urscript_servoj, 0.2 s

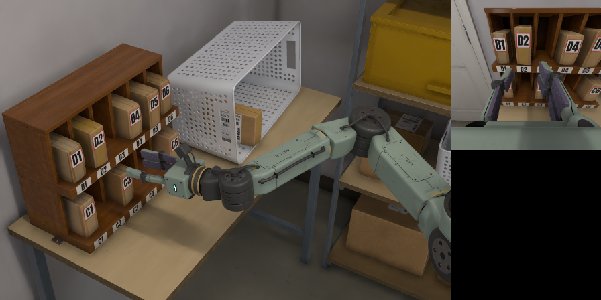R joints 42 98 -90 112 14 -67 -90, 917 120 228, 99 4 -13, 4 -100 0, 48. Torso joints 609. Base. Camera 210 920 1037, 42 -69 -59, -85 -52 1
servoj([0.7348, 1.7028, -1.5743, 1.9503, 0.2410, -1.1734, -1.5679])
rq_move(154)
set_torso([0.609])
set_base([0.000, 0.000, 0.0000])

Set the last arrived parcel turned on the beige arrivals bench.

servoj([0.9070, 1.6889, -1.5781, 2.0519, 0.2282, -1.0792, -1.5842])
set_base([0.000, 0.000, 0.0001])
